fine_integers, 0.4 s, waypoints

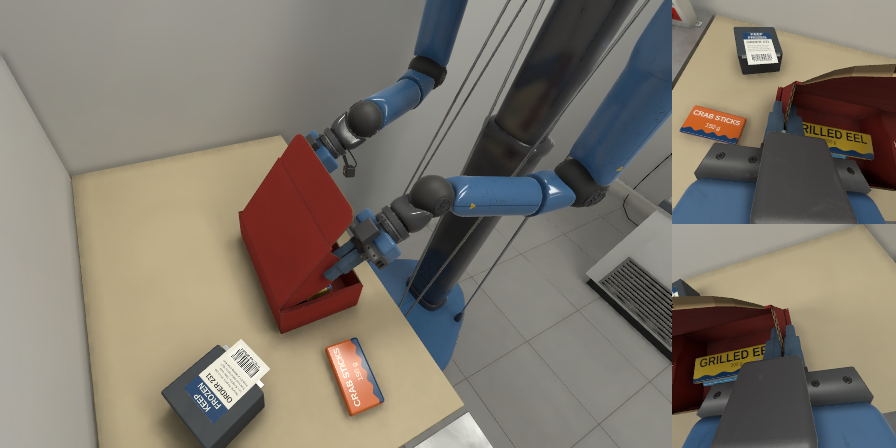R 496 -143 1020, 81 -13 -58, -16 -99 -1, 8. L 527 108 1021, 83 -8 -55, -8 -100 2, 7. Base. Camera 772 394 1559, -43 -51 -74, -84 53 12
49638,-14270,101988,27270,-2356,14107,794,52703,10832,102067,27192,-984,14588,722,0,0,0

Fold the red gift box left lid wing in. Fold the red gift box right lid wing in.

48282,-14062,99514,25481,-2081,17037,776,51409,11091,99391,25441,-990,17223,576,7,13,0
